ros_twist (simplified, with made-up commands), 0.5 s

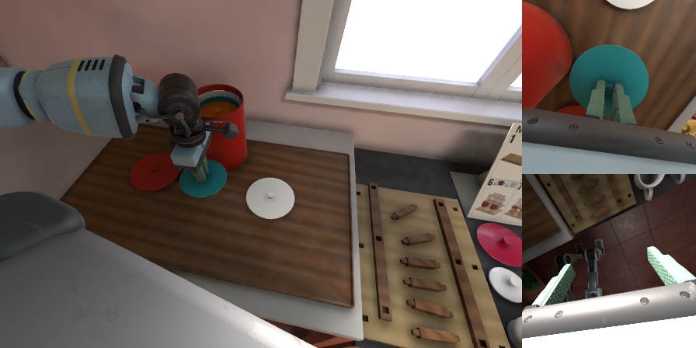R 328 -302 317, 0 0 -100, 1 -100 0, 110. L 470 308 87, 0 0 -100, -96 -26 0, 14. Base. Head 24 52. Camera 200 31 544, 56 25 -79, 41 -91 0

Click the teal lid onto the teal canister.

right_twist: {linear: {x: 0.000, y: 0.000, z: 0.000}, angular: {x: 0.00, y: 0.00, z: 0.00}}
right_gripper: {position: 0.110}
left_twist: {linear: {x: 0.001, y: 0.002, z: 0.226}, angular: {x: 0.00, y: 0.00, z: 0.00}}
left_gripper: {position: 0.010}
cmd_vel: {linear: {x: 0.000, y: 0.000}, angular: {z: 0.000}}
head: {pan: 0.00, tilt: 0.00}
